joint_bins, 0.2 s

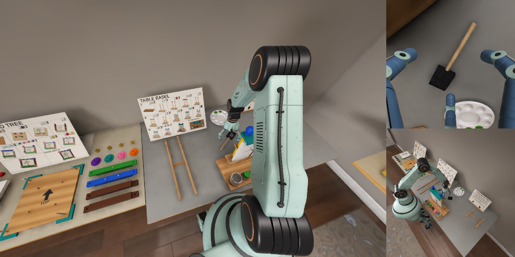R joints 20 42 107 -6 31 -47, 426 -179 858, -9 -5 -99, 84 53 -11, 105, tips 0 -63 147, 51 29 147, -52 30 147. Torso joints 318. Base. Head -17 53. Camera 39 188 1562, 58 -18 -79, -30 -96 0

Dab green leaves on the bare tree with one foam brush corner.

130 131 137 152 107 98 157 128 132 128 123 125 128 132 126 128 128 128 128 128 128 128
